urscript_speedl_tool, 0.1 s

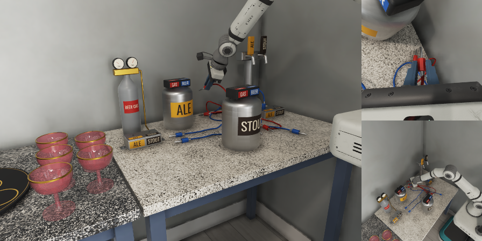R 114 205 1137, -30 78 54, -3 -57 82, 15. Camera 375, -1 31 95, 100 4 0

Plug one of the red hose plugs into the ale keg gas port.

speedl(in_tool([0.048, 0.056, -0.073, -0.03, -0.23, -0.65]), a=5)
rq_move(254)
